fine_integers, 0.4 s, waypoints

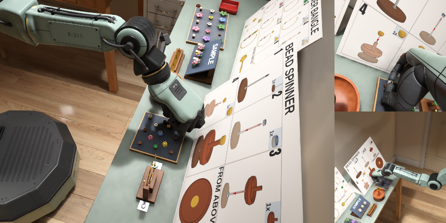R 734 -217 32, 0 0 -100, 82 -58 0, 0, tips 23 42 128, 25 68 130, 8 52 82, -14 48 73. Camera 641 -599 598, 9 60 -80, 100 -4 8
73371,-21658,3190,27861,14441,15,0,2252,4232,12831,2503,6826,13020,821,5242,8159,-1354,4848,7297

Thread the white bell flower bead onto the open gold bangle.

73369,-21663,4619,27880,14447,-3,0,2308,4622,12647,2555,6458,12857,821,5296,7735,-1358,5028,6855
